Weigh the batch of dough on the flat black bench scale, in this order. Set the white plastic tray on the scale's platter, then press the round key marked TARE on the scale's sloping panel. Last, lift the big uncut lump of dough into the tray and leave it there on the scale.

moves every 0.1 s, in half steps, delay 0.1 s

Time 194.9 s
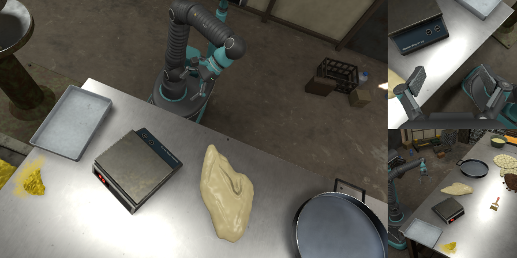C563 R517700389438574475459497591096e508691482

hold
R485502499496508495500
R462508496491520486500
R435514491486534479500
R414518486483544473500
R402520484478552468500
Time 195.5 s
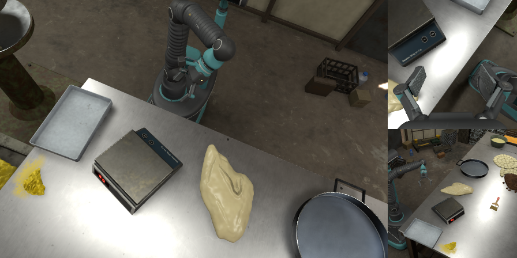C563 R507702388443580480477508597096e508691483

R397520484477558467500
R398520483476560469500
R398520483476562469500
R397520484473562470500
R398520483473564470460
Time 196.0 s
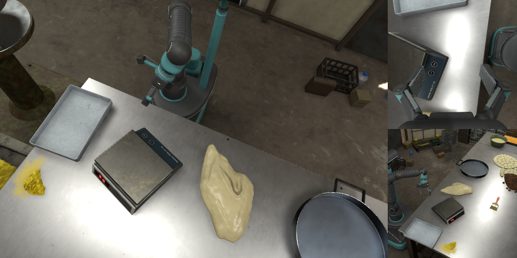C563 R479708383461591488535527590096e507691480

R400520483475564471460
R401520482476564474460
R403520483476566474500
R405520484476566474500
R406520482475564475460
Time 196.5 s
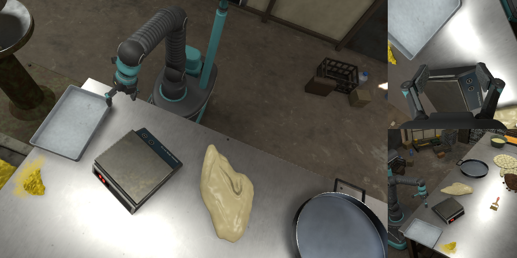C563 R453713379478596484585527545076e502692472

R407520483475564475471
R415532480475566475500
R430548479475564475500
R453556482479556480500
R475552487483544484500
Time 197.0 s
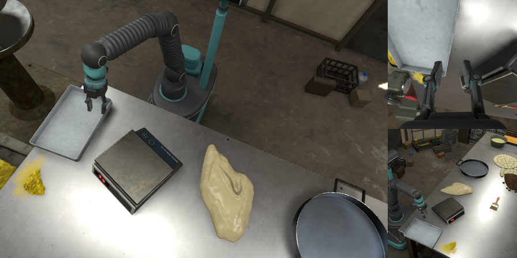C563 R431722374488595472598507484038e493694465

R493534492489526492500
R500514496495510497500
hold
R500500500500500500500
hold
R498512495
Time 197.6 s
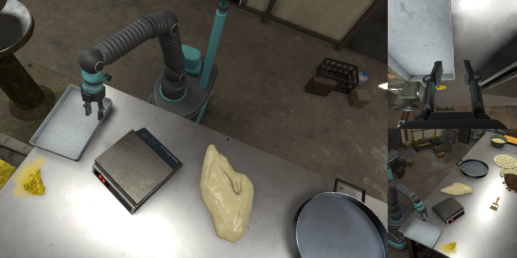C563 R429728372489594468594500467038e492694466

R497528489
R493544483500498500500
R492550480
R492552477
R494546481
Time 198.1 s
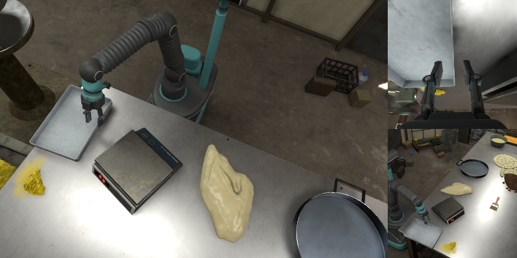C563 R428738368489594468595500468038e491694464

R496542486
R497536489
R497524492
hold
R500500500
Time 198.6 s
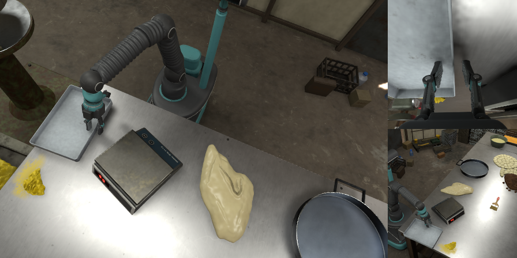C563 R427747365489594468595500468038e490695462

R500498500500500500462
hold
hold
hold
hold
hold
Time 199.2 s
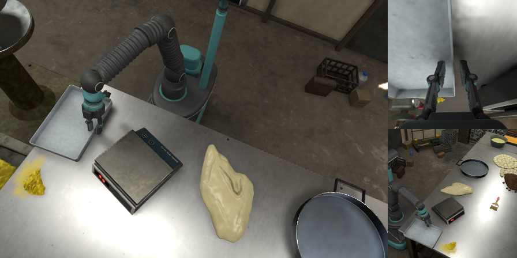C563 R427747365489594468595500468018e490695462

hold
hold
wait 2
R500476500
R500448500
R503418499
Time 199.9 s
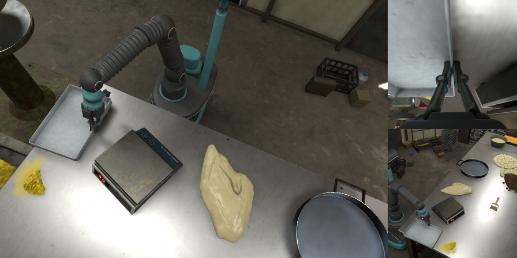C563 R427744365490594468595499468003e490695462

R512402495499496502500
R529400488499482502500
R548410482502466501500
R566424474502456501500
R580438468499452502500
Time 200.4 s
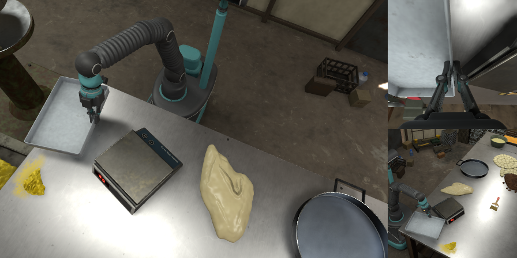C563 R434720362495594467599500484003e488696458

R589462464498450499500
R597480461500450500500
R600492460500450500500
R602498461500450500500
R600500460498452499500
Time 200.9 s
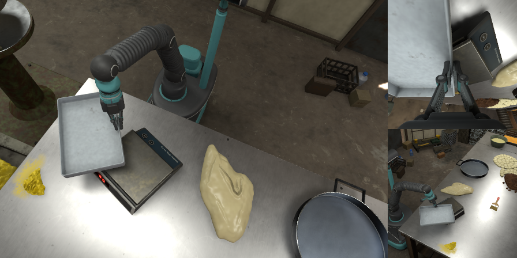C563 R459712352510594468595500530003e490698451

R600502460498452499500
R597504461500452500500
R593508465499454502500
R574514471498464499500
R551514480498474499500
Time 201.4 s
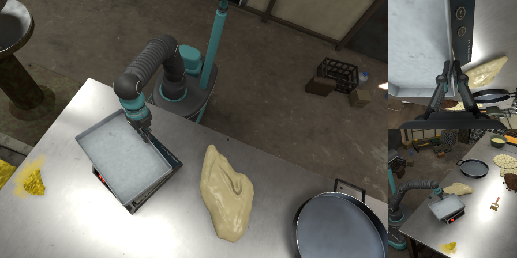C563 R485714342523594475574500568003e494702441

R526508489
hold
hold
hold
R500518500499498502500
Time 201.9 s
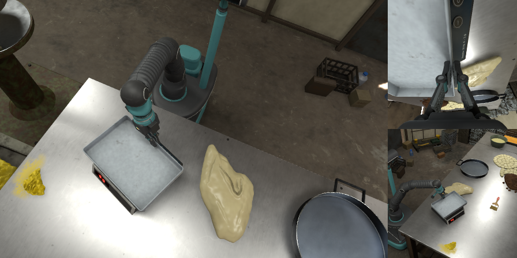C563 R490715340525594477568499573003e495703438

R499536502
R501536503
R499524502500500500524
R500514500
hold
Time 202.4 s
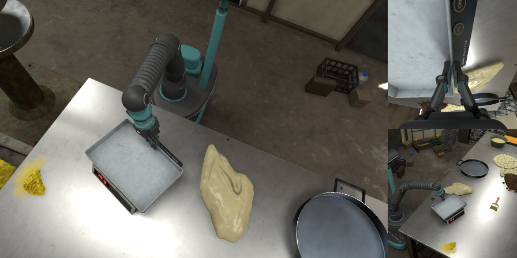C563 R490723340526594478567499574003e496701441

hold
hold
hold
hold
hold
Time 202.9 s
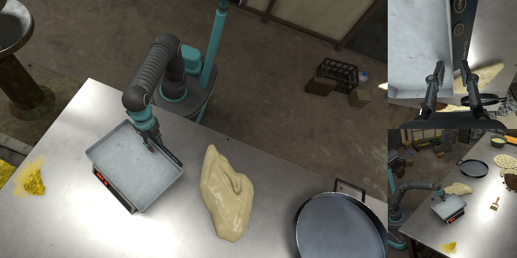C563 R490723340525594477567500574030e496701442

R493478505
R488454514499502502500
R488436527499506502500
R496436538498512504470
R511460549494526511500
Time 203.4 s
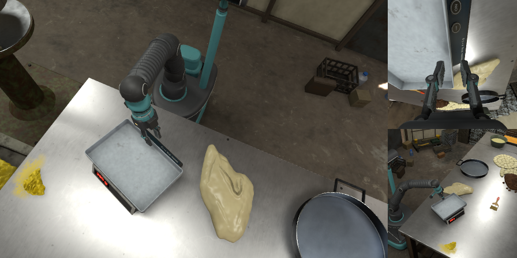C563 R488713344524594476570501572030e496701442

R526490557492540516500
R531516557492546519500
R523534546492548519500
R507552522491548518500
R491562500491548518500
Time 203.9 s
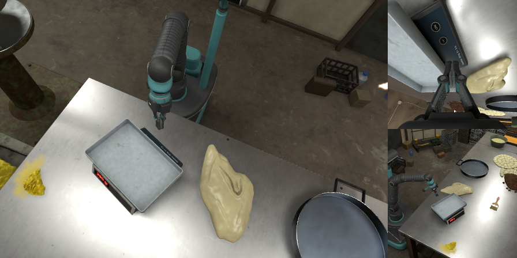C563 R494715357498594465590517540000e504693466

R481566485492546519500
R478560482493544517500
R482550483493536512500
R487536486494526511500
R492518494496516507500
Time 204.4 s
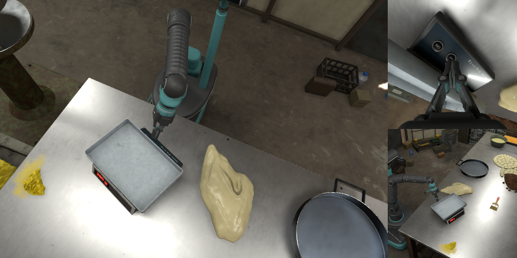C563 R489730354472589464595531503000e507692470

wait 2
R500500500
hold
R498504499
R496506498
R496508495
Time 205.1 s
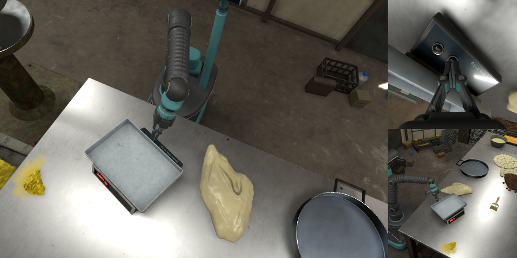C563 R488732353468588465594533498000e507692469

R497508496
R497510496
R496508498
R495508497
R497508496
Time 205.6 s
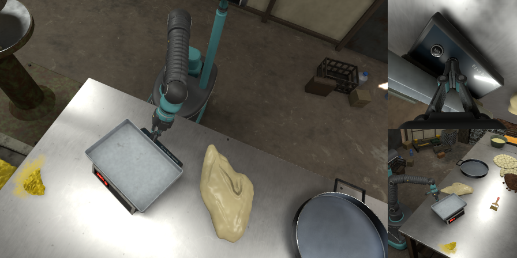C563 R487734352468588465594533498000e507692468

R497510496
R497508496
R496508498
R497508496
R496508495
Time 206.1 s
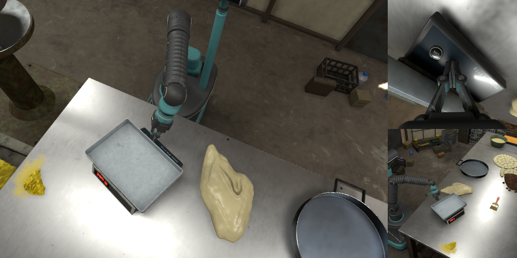C563 R486737351468588465594533498000e507692468

R496510495
R500500500
hold
hold
hold
hold
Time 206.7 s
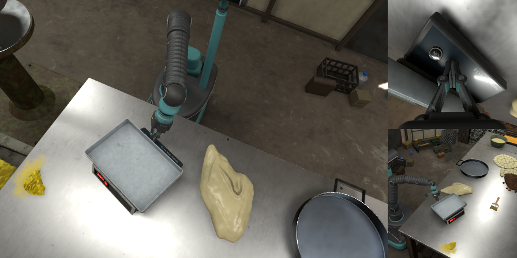C563 R486737351468588465594533498000e507692468

hold
R507478508502498496500
R518454517501494494540
R537434520500492491540
R556428514500492491540
R576438497499490488540
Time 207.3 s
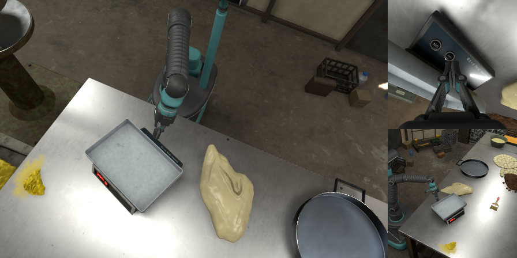C563 R494724354475590464596528503005e507692470

R590458480499490488540
R597476465500490487540
R599488457500490487540
R597498449499490488540
R595502444499488488540
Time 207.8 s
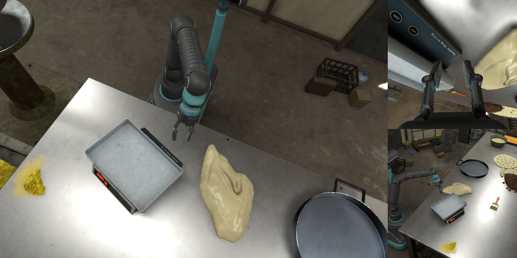C563 R517718347487592462598518511040e510694461

R591508439500488487540
R586512435500490487540
R584516431499490488540
R583518433498490487540
R581518432498490487524
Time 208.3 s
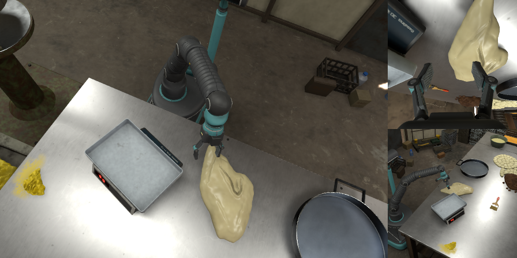C563 R540720330500592462598508520079e518701441

R577516435499490488500
R565516446498492490500
R546510461497494492500
R523504478498496495500
hold
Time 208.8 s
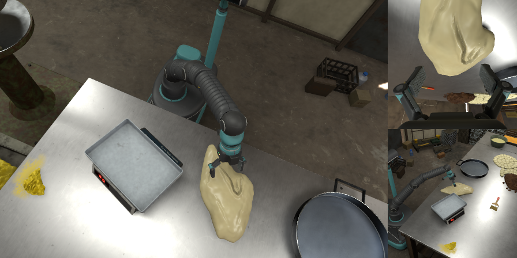C563 R557724316510592461596500527096e526715422

R500498500
hold
R501504498
R504524488
R507546479502500501500
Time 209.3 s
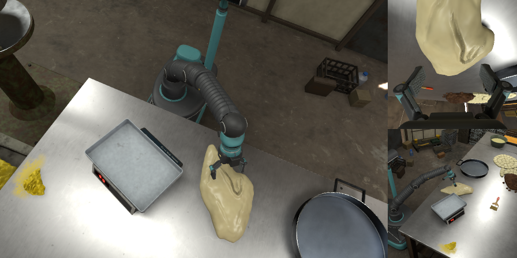C563 R558725315511592461596500527096e526716420

R509562471
R510568469503500499500
R508564472
R506556476500500500500
R505544482
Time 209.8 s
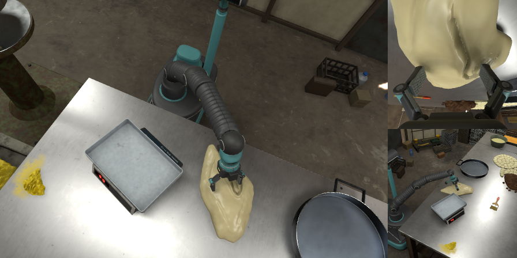C563 R560741308511592463596499527096e527719417

R504538484
R504540484
R504544484
R505550482
R506554480
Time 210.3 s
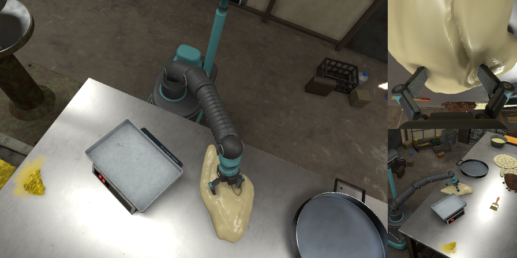C563 R560746306511592462596499527096e527719417

R506560480
R507564479504500502490
R505556482504500502490
R503548486504500502490
R502542488
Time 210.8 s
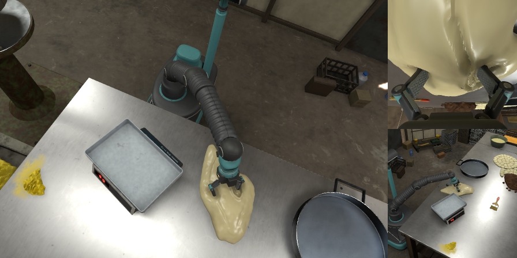C563 R561747305512592461596499528096e527720416

R503538490
R503536490
R503536490
R503534490
R502532492
R502530492
hold
R502528492
R501526494
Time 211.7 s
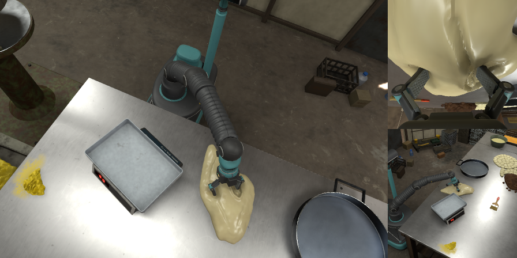C563 R561747305511592462596499528095e527720416

R501524494
R501524494
R501522494
R501522494
R501522494
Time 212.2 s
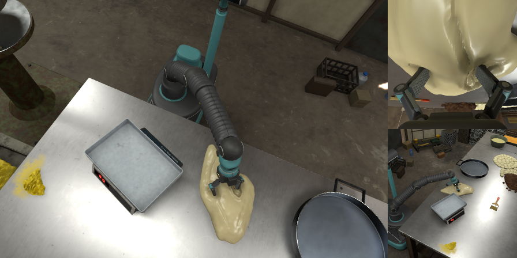C563 R561746306511592462596500528092e527720416

R500522496
R500520496
R502518496502500501490
R502518496
R500516496
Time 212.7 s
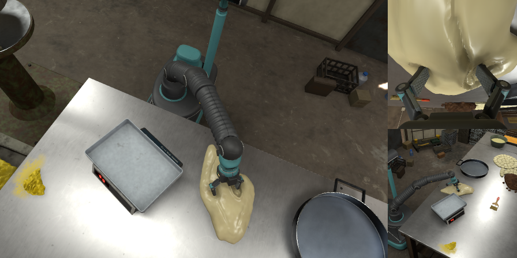C563 R561746306511592462596500528091e527719416

R499516497
R499516497502500501490
R499516497502500501490
R500516496502500501490
R500516496502500501490
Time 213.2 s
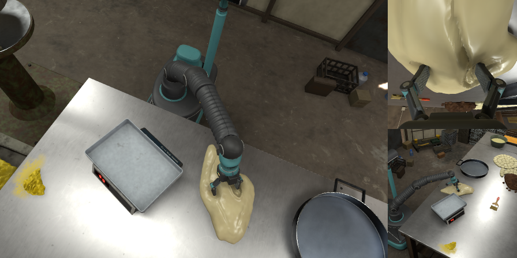C563 R560745306511592462596500528085e527719417

R502516496502500501490
R501516498502500501490
R502516496502500501490
R500518496502500501490
R500518496502500501490
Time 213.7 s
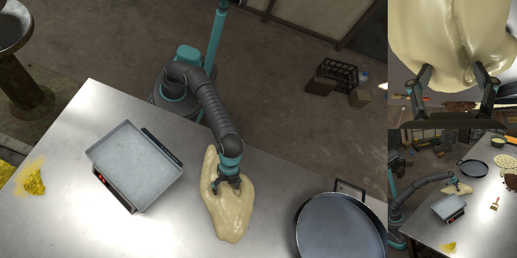C563 R560744307511592462596500528077e527719417

R500518496502500501490
R501520494502500501490
R501520494502500501490
R502520496502500501490
R502518496502500501490
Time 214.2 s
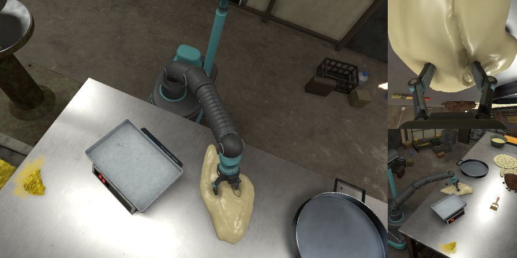C563 R560744307511592462596500528071e527719417

R502516496502500501490
R500516496502500501490
R500516496502500501490
R502518496502500501490
R502518496502500501490
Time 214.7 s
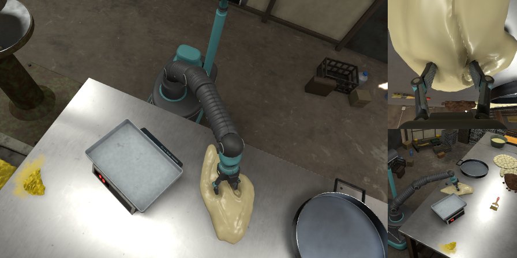C563 R560743307511592462596500528065e527719417

R502518496502500501490
R503520495502500501490
R502518496502500501490
R502516496503500499490
R502516496503500499490
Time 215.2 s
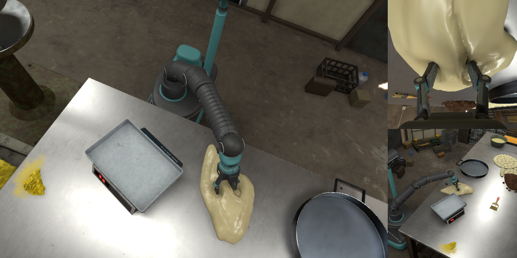C563 R560743307511592462596500527059e527718417

R502514496502500501490
R502514496502500501490
R502516496502500501490
R502516496502500501490
R504516497502500501490
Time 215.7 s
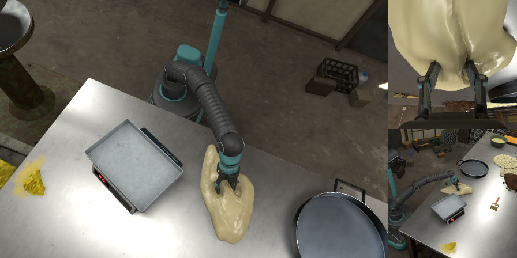C563 R560742307511592462596500527052e527719417

R502518496502500501490
R502516496502498501490
R502514496503498499490
R504514497503500499490
R503512499502500501490
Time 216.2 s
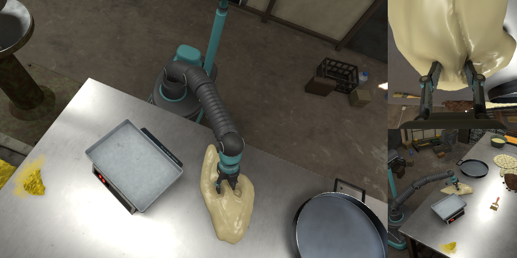C563 R560742307511592462596500527046e527719417

R503512499502500501490
R502514496502500501490
R502514496502500501490
R502514496502500501490
R502514496503500499490
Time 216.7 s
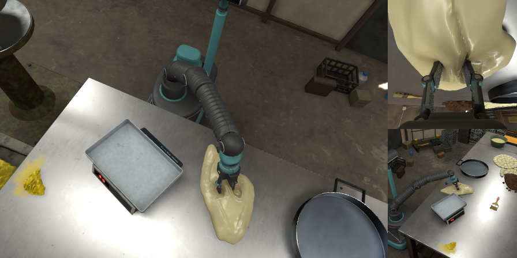C563 R560742307511592462596500527041e527719417

hold
hold
R504514497500498500490
hold
R501514498502500501490
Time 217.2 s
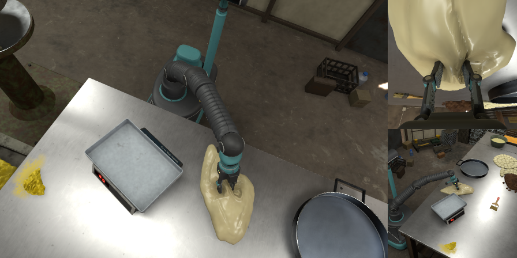C563 R560742307511592462596500527037e527719417

R501514498502500501490
R502512496502500501490
R504512497503500499490
R503512499503500499490
hold
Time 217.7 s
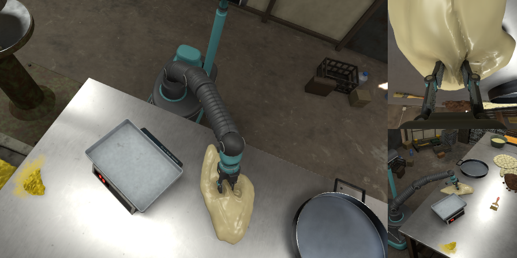C563 R560742308511592463596500527034e527719417

R501510498
hold
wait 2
R503508499500498500490
R502506501
R500504500
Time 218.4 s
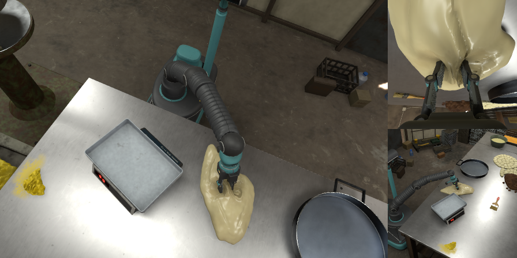C563 R560741308511592463596500527032e527719417

R500504500
R502502501
R501500503
R501498503
R500496504500500500490
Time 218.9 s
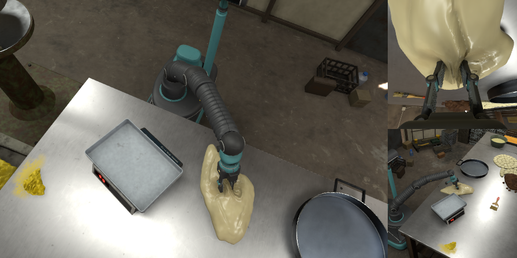C563 R560741308511592463596500527030e527719417

R500494504
R499488506500500500490
R499486506501500498490
R498482508501500498490
R497476510500500500490
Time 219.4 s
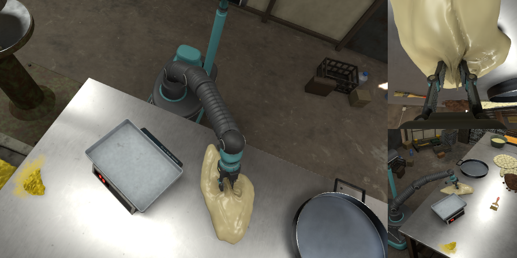C563 R560739309511592463596500527025e527719417

R496472512500500500490
R495470513
R495466513
R496464516498498499490
R495472513
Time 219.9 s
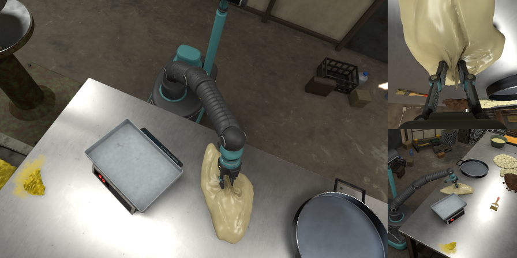C563 R559735311511592463596500527020e527719417

R497478510500500500490
R499484506500500500490
R499486506498500499491
R496484507498500499491
R497486505500500500492
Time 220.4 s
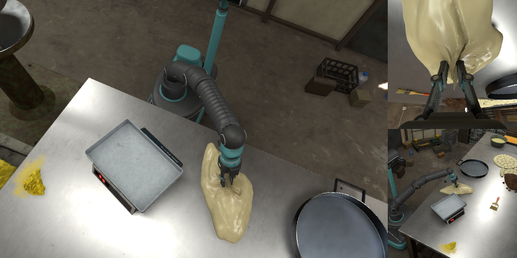C563 R559734311511592463596500527016e527718418

hold
hold
R499482506498500499500
R498470504492500498500
R498454504486500497500
